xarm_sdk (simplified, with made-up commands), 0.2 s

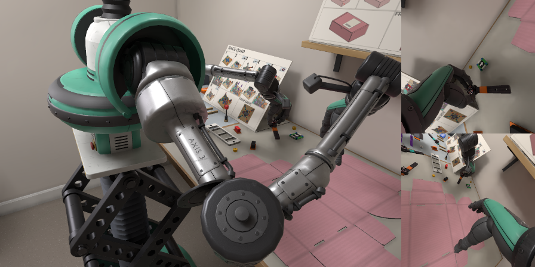R 383 -359 184, 1 0 -100, 64 77 1, 96, tips 15 -12 123, 21 106 124, 4 106 125, -13 107 122, -28 104 102. L 546 -18 69, 2 34 -94, -100 7 0, 22, tips 15 -28 124, 23 -66 125, 6 -66 125, -10 -42 58, -22 -41 52. Base. Camera -130 -671 494, 43 77 -47, 87 -49 -1
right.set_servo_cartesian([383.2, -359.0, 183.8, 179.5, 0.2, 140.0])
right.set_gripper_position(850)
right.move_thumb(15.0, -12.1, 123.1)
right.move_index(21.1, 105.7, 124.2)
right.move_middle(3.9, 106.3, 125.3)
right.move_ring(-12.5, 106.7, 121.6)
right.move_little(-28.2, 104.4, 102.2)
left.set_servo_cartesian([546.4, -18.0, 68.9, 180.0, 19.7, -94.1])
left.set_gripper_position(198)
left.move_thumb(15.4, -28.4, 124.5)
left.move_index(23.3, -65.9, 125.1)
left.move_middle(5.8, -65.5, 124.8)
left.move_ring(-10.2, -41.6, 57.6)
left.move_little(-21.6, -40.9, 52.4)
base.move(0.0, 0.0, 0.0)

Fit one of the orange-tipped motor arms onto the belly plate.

right.set_servo_cartesian([382.9, -358.8, 184.2, 179.5, 0.2, 140.0])
right.move_thumb(14.9, -12.0, 123.1)
right.move_index(21.1, 105.6, 124.3)
left.set_servo_cartesian([521.7, -13.1, 110.6, 180.0, 19.8, -95.1])
left.set_gripper_position(67)
left.move_thumb(15.4, -37.4, 122.5)
left.move_index(23.3, -61.9, 124.1)
left.move_middle(6.6, -61.2, 124.2)
left.move_ring(-10.5, -41.8, 57.1)
left.move_little(-21.4, -41.2, 51.9)
base.move(0.0, 0.1, 0.0)
